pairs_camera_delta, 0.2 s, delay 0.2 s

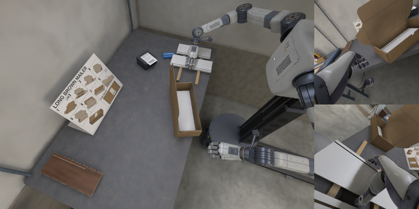R 279 -330 1287, 1 51 86, -26 83 -49, 96, tips 14 -23 117, 21 117 117, 4 118 118, -13 119 115, -28 115 94. L 313 232 861, -21 29 93, 95 29 13, 45, tips 15 -17 124, 21 -77 125, 4 -77 125, -13 -78 122, -27 -80 109. Base. Camera 982, 0 -50 -86

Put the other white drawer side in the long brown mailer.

R: position x=+0 y=+5 z=+8 rotation rx=+0.0 ry=+0.0 rz=+0.0 thumb thumb_x=+1 thumb_y=+0 thumb_z=+0 index index_x=+0 index_y=+0 index_z=+0 middle middle_x=+0 middle_y=+0 middle_z=+0 ring ring_x=+0 ring_y=+0 ring_z=+0 little little_x=+0 little_y=+0 little_z=+0 | L: position x=+0 y=+0 z=+0 grip=-1 thumb thumb_x=+0 thumb_y=+1 thumb_z=+0 index index_x=+0 index_y=+0 index_z=+0 middle middle_x=+0 middle_y=+1 middle_z=+0 ring ring_x=+0 ring_y=+0 ring_z=+0 little little_x=+0 little_y=+0 little_z=+0
